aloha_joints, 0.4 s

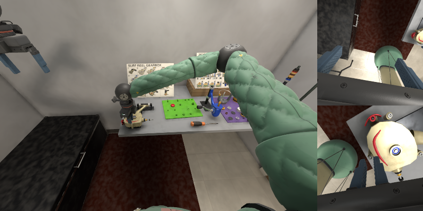R joints 97 15 -107 112 -89 72 -160, 585 139 909, 0 2 -100, 97 -25 0, 16. L joints 128 76 -106 113 106 -106 38, 603 499 1232, 0 0 -100, 0 -100 0, 110. Torso joints 651. Base. Head -4 41. Camera 128 -1 1421, 75 -5 -66, -7 -100 0
[2.234, 1.325, -1.857, 1.964, 1.858, -1.846, 0.656, 1.00, 1.697, 0.263, -1.870, 1.953, -1.556, 1.253, -2.795, 0.14, 0.651, 0.000, 0.000, 0.000, -0.070, 0.724]

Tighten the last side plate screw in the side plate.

[2.235, 1.324, -1.857, 1.965, 1.859, -1.845, 0.657, 1.00, 1.695, 0.254, -1.876, 1.945, -1.554, 1.267, -2.835, 0.14, 0.651, 0.000, 0.000, 0.001, -0.069, 0.724]
